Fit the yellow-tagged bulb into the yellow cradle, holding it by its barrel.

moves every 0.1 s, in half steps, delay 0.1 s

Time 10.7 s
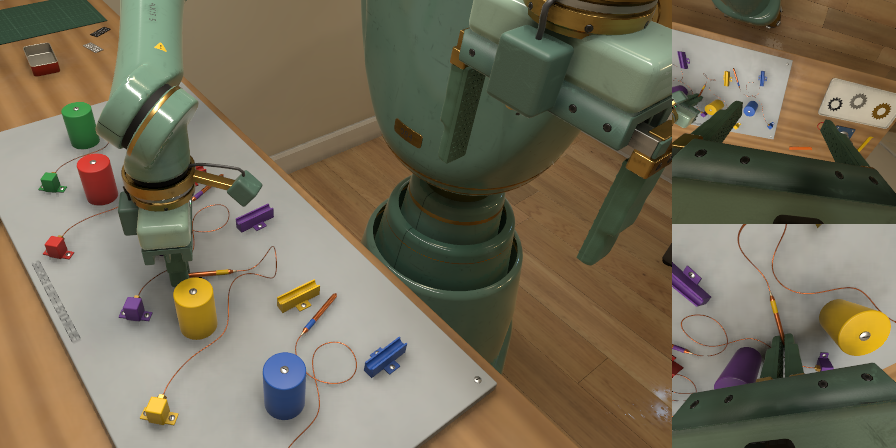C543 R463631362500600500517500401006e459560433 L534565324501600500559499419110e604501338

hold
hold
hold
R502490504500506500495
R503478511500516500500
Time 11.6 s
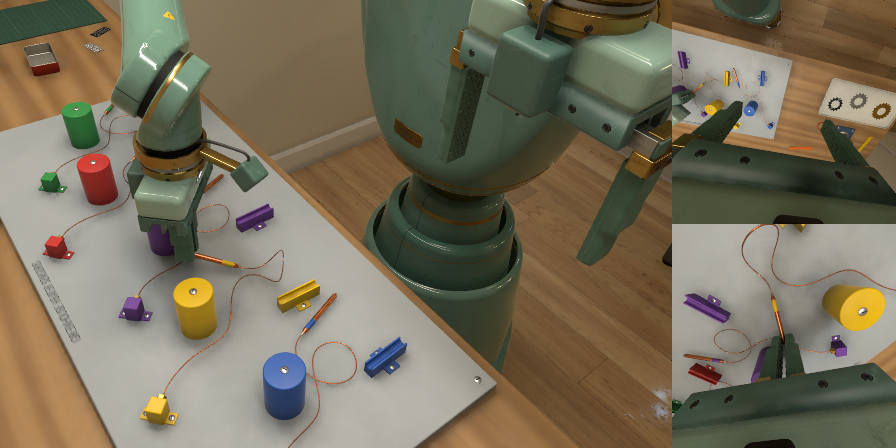C543 R466624369498600500477499403000e453556439 L534565324501600500559500419110e604501338

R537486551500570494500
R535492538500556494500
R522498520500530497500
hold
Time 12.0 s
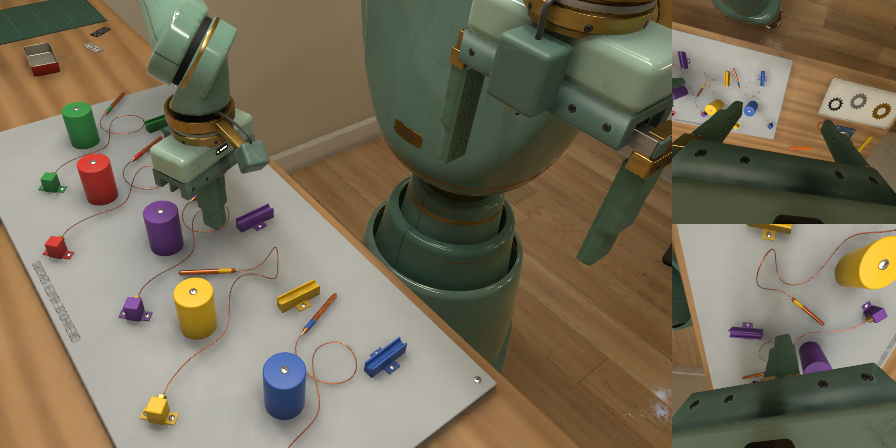C543 R472622377501600498442499419000e448556445 L534565324501600500559500419110e604501338

hold
R500500500500498500518
R496500493500490500500
R491500486500476500500
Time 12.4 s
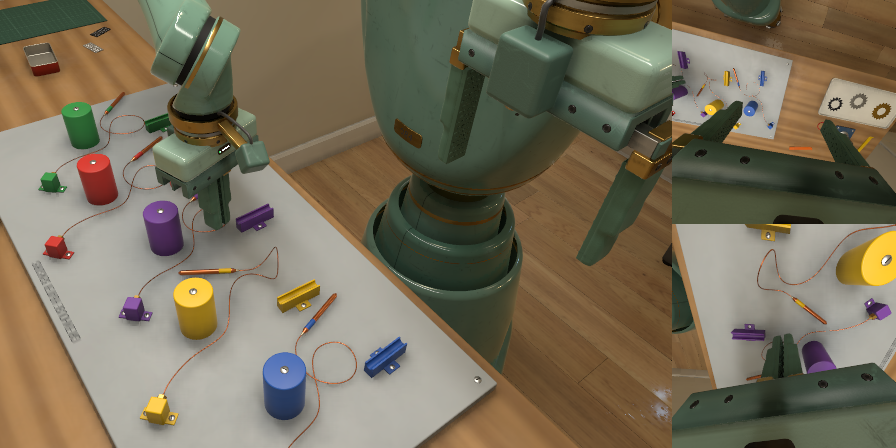C543 R472622376501600499444499417018e449556445 L534565324501600500559499419110e604501338

R482502475501458501500
R473502467501446501500
R472502463500440500500
R475502463499440501500
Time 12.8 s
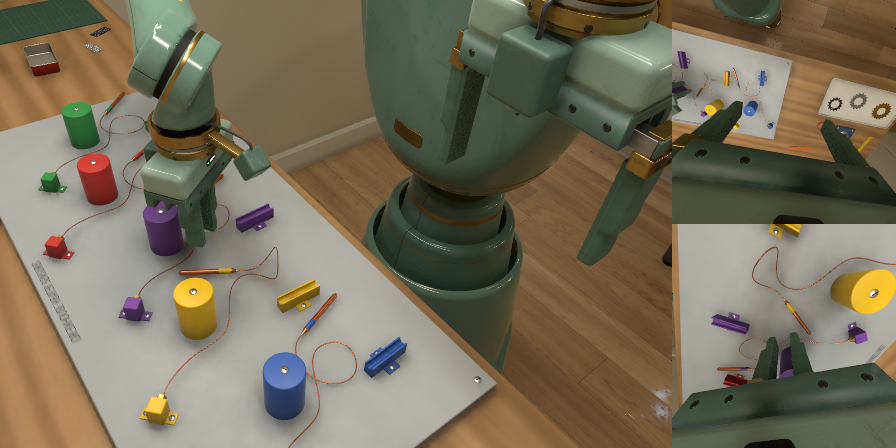C543 R467623370501600500478501403018e453555440 L534565324501600500559499419110e604501338

R479502470499452501500
R485502481499468501500
R493500490499484501500
hold
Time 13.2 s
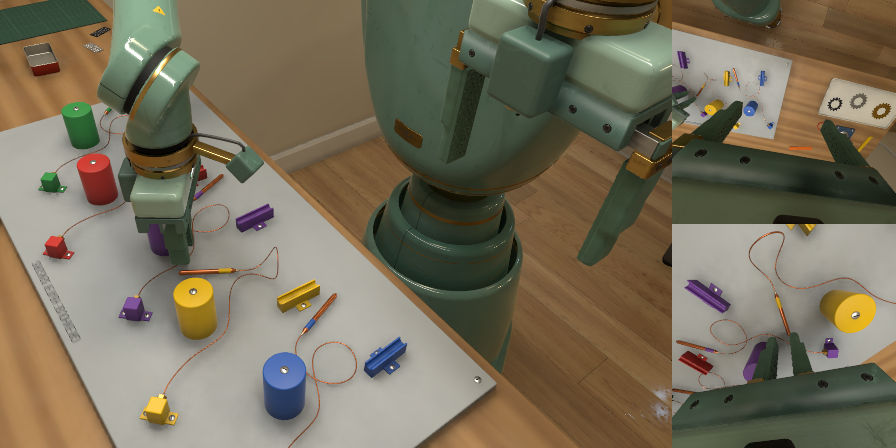C543 R463624365500600500504500400018e456555436 L534565324501600500559499419110e604501338

R501498501500500500500
hold
hold
R498500496500494500500
R497500492500488500500
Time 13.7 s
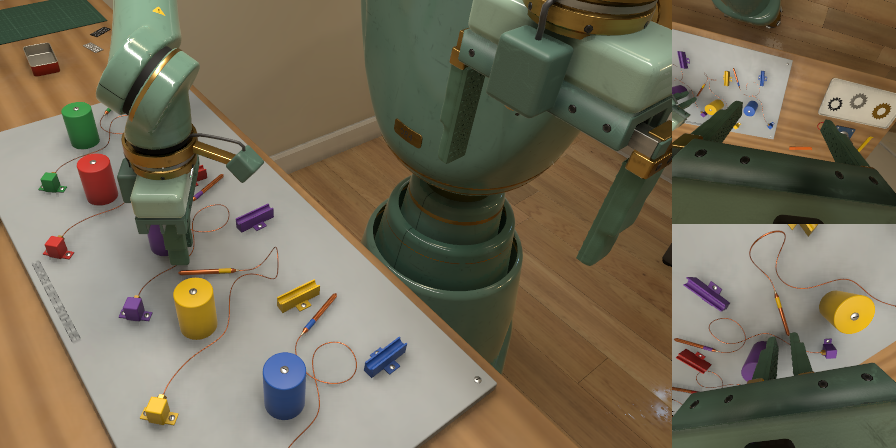C543 R463624365500600500506500400018e456555435 L534565324501600500559499419110e604501338

R498500493
hold
hold
R501498501
hold
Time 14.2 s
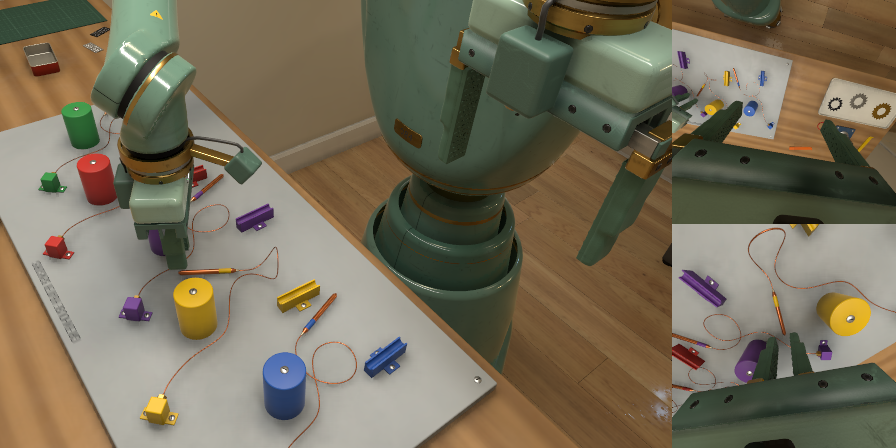C543 R463624364500600500509500400018e457555434 L534565324501600500559499419110e604501338

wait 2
R503508500500500500494
R507518498
R508526500
R506530500
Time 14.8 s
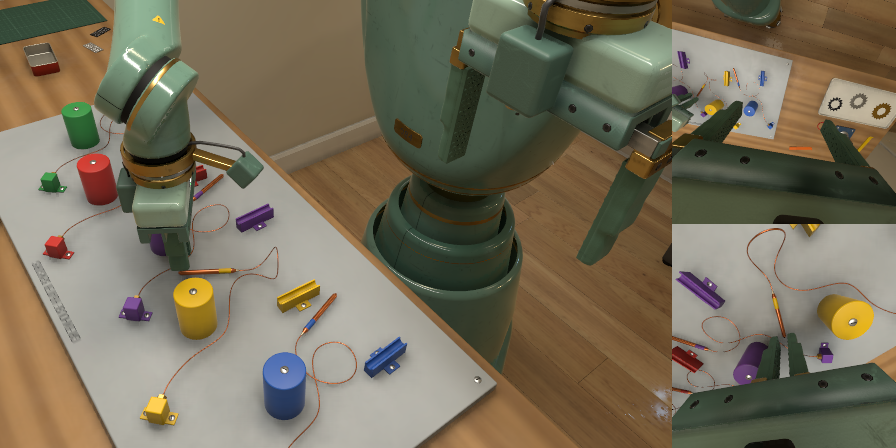C543 R464626363500600500509500400012e458557434 L534565324501600500559499419110e604501338

R504524501
R500514500
R496506502
R494502500
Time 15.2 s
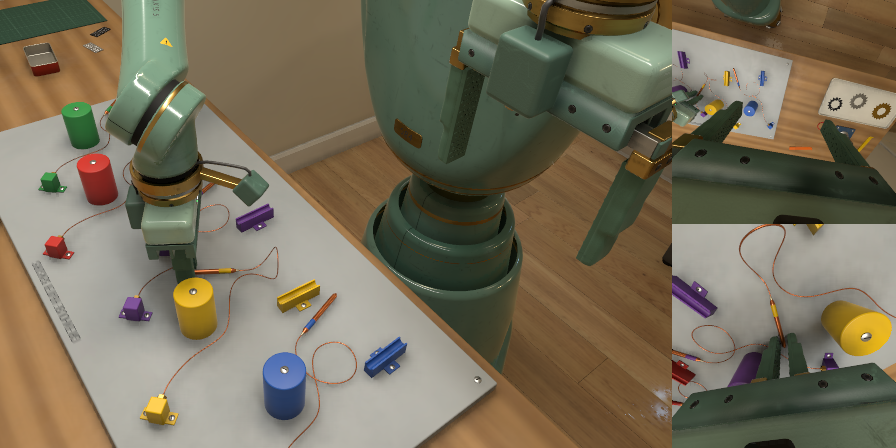C543 R464631363500600500509500400012e459559433 L534565324501600500559499419110e604501338

R496500502
hold
R499500501
hold
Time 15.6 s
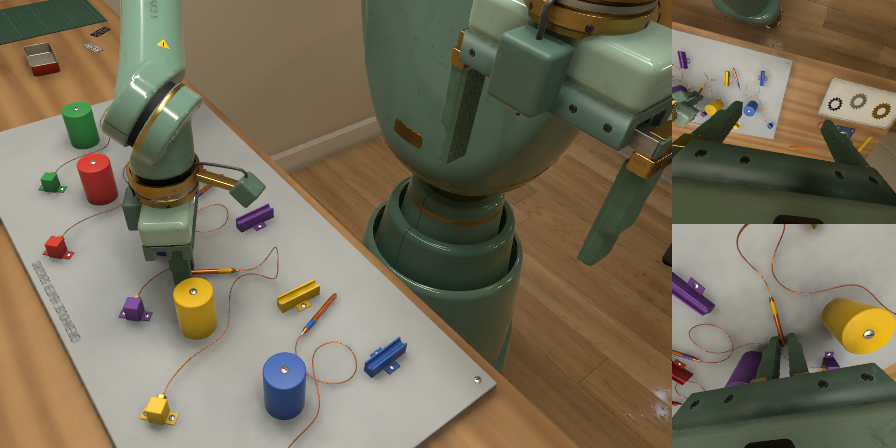C543 R464631363500600500509500400012e458559434 L534565324501600500559500419110e604501338

R500500500500500500488
hold
hold
hold
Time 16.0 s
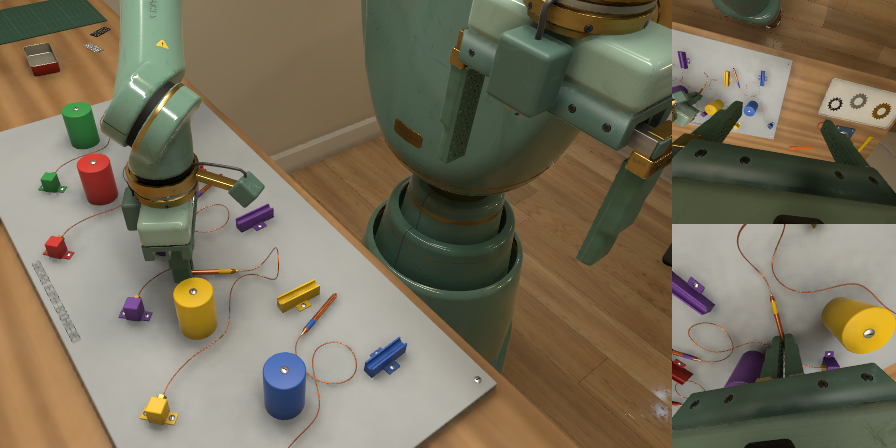C543 R464631363500600500509500400005e459559434 L534565324501600500559500419110e604501338

hold
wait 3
R502490504499506501500
R503478508499514501500
R508468518500532503500
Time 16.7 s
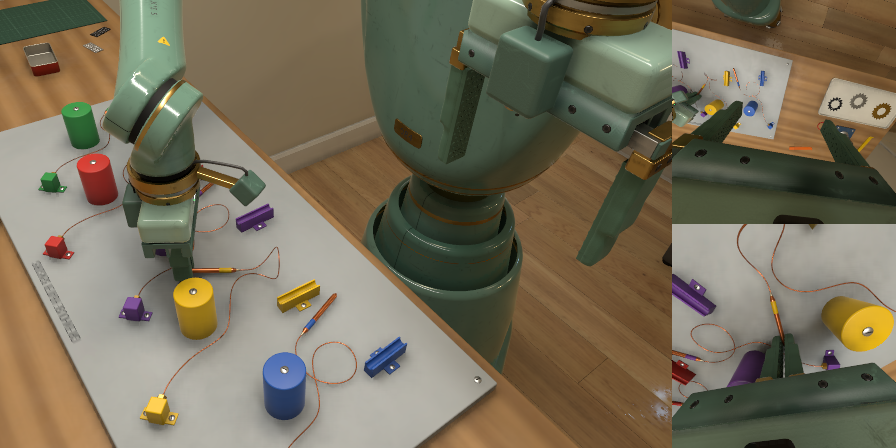C543 R464629364499600499504499400005e457558435 L534565324501600500559500419110e604501338

R514464529500548503500
R521472542500558500500
R527480550501564496500e467500538
R534488548500566494500
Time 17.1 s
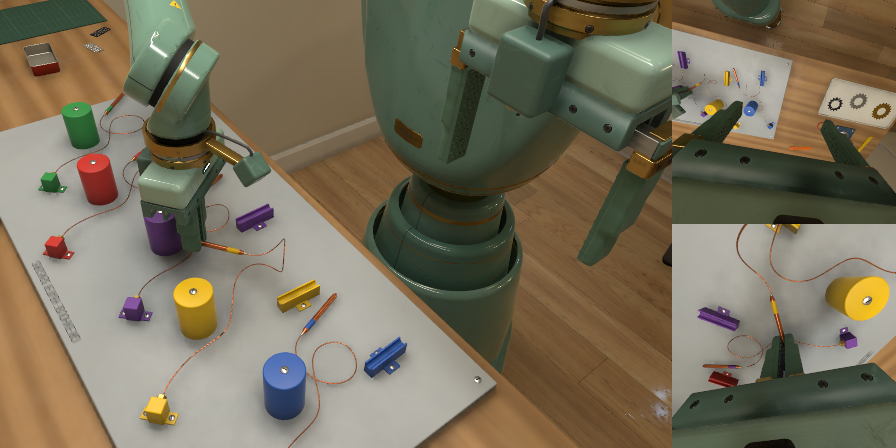C543 R468623372499600499464499407005e451555442 L534565324501600500559500419110e604501338

R543492542500568494500
R551496534498566496500
R553498528500564497500
R544500517501550499500
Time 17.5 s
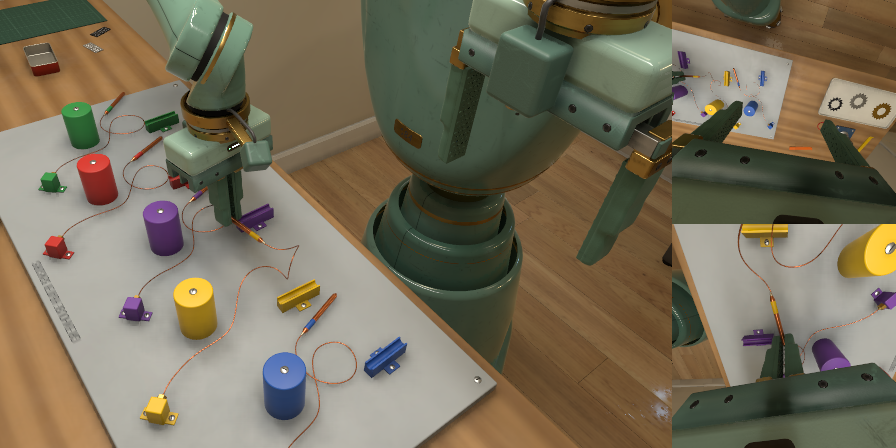C543 R478622380501600498424499435005e448557446 L534565324501600500559500419110e604501338

R532500510500536500500
R517500505500520500500
hold
hold
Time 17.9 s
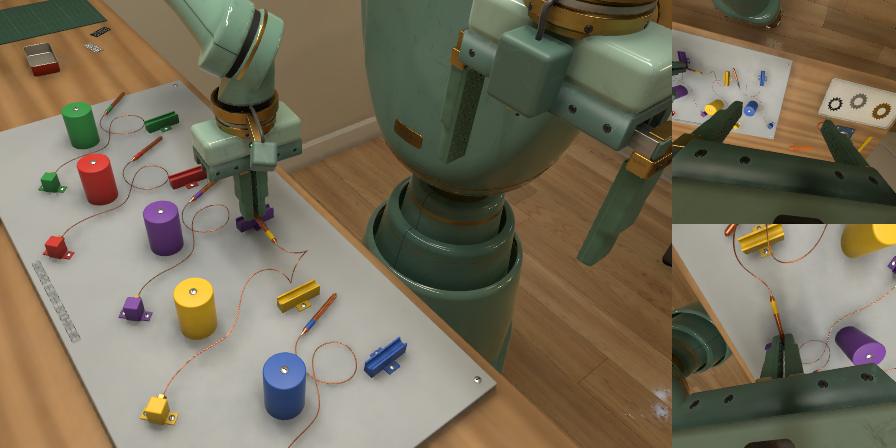C543 R482622381501600498414500450005e448559446 L534565324501600500559499419110e604501338

hold
hold
R517498502501514501500
R534496504506532503500
R551496501510550504500
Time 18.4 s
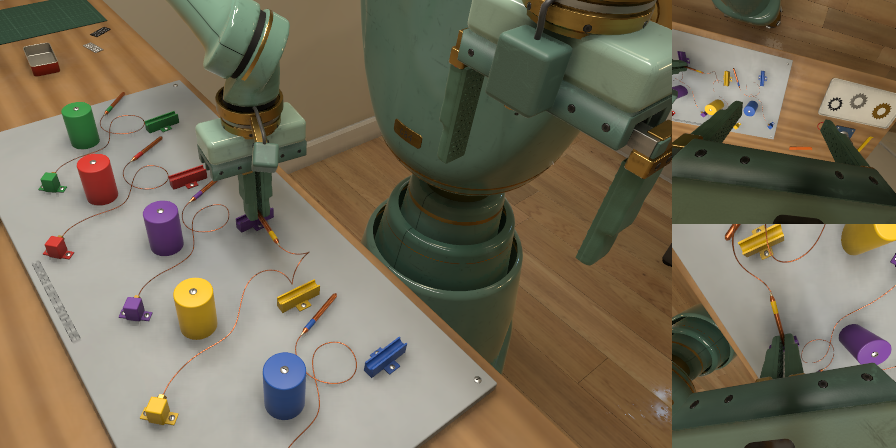C543 R486622381500600499408500460005e450559444 L534565324501600500559499419110e604501338

R562496498513564504500
R563496491510570504500e538522459
R559498487507572501500
R550502481503572500500
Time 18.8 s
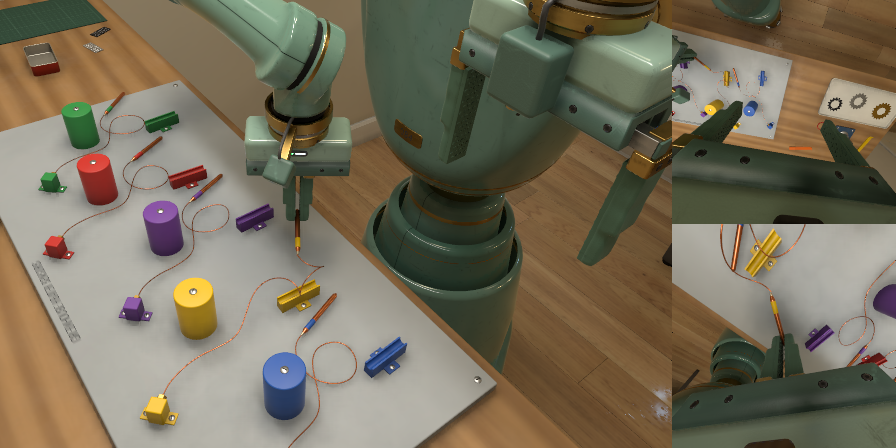C543 R499622379500600507400500510005e457563435 L534565324501600500559499419110e604501338

R543502474499570501500
R536504468494570503500
R528506461493572504500
R519508450494566503500
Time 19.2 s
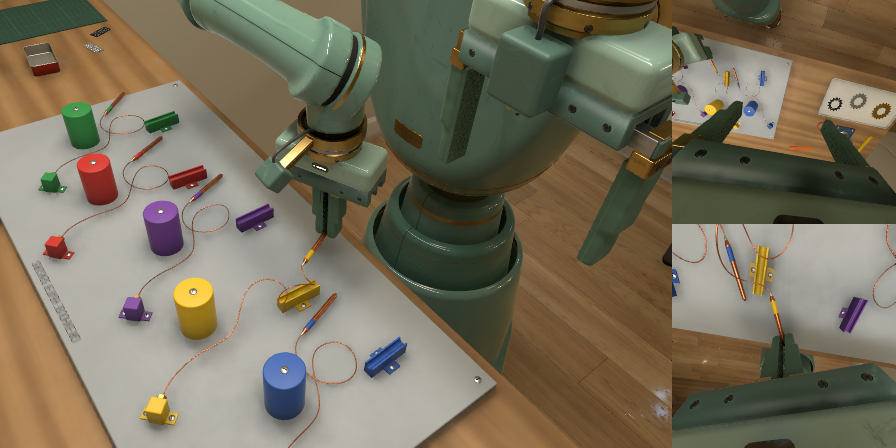C543 R507623372502600504419499559005e464568430 L534565324501600500559499419110e604501338

R514510444496552502500
R505508450503526497500
R496506461507502493500
R486504471504494493500
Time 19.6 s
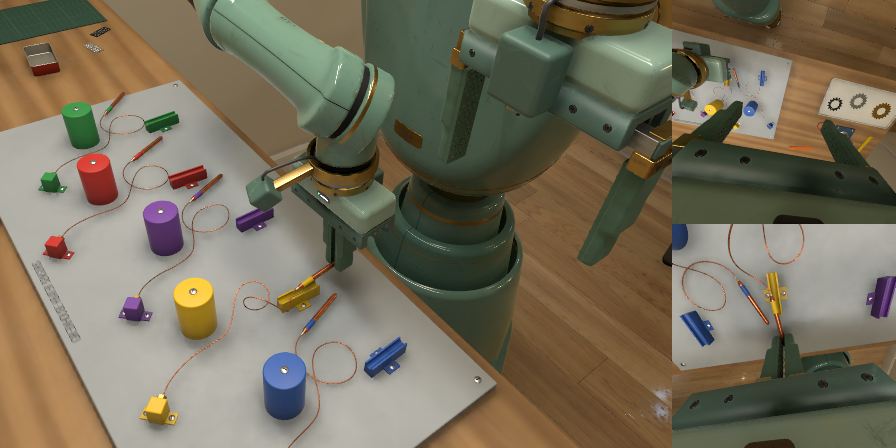C543 R508625362505600506435499576005e473569424 L534565324501600500559499419110e604501338

R482502478501498496500
R490500488
hold
hold
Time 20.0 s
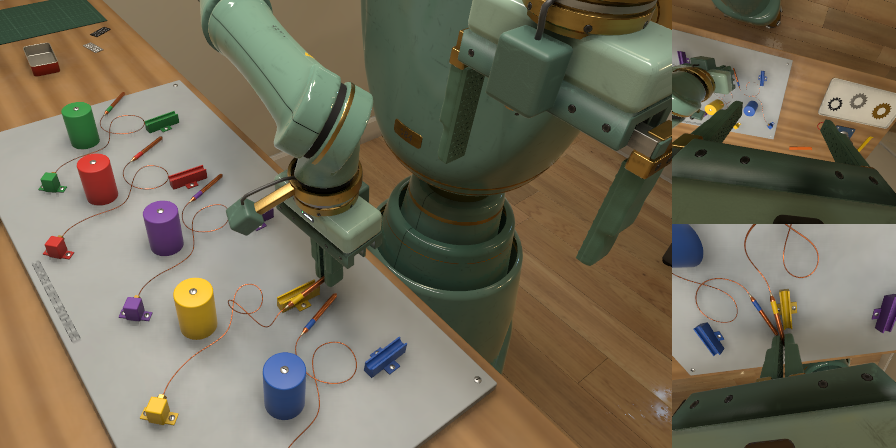C543 R506625359507600507434500575005e475569422 L534565324501600500559499419110e604501338

R499498501
hold
hold
hold
hold
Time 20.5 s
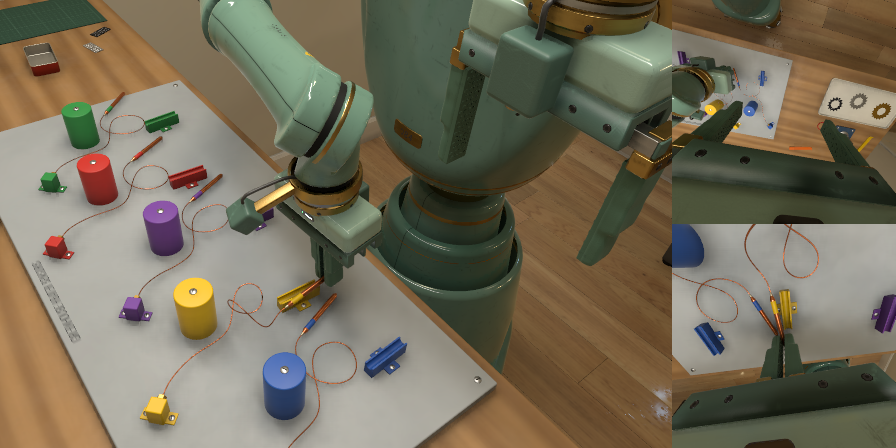C543 R506625359507600506434500575005e475568423 L534565324501600500559500419110e604501338

hold
hold
R493500499501512499500
R487500496501524499500
R484502494497528503500
